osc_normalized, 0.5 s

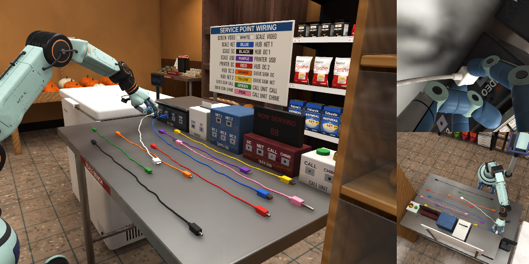R 663 279 845, 61 2 -79, 79 2 61, 24, tips 0 28 103, 16 5 144, -16 4 143. Base. Camera 40 -943 1153, 56 78 -28, 81 -59 1

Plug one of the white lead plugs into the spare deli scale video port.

[0.094, -0.002, -0.002, 0.000, 0.000, 0.000, 0.88, 0.000, 0.000, 0.000, 0.000, 0.000, 0.000, 0.000, 0.000, 0.000, -0.002, 0.000, 0.001]
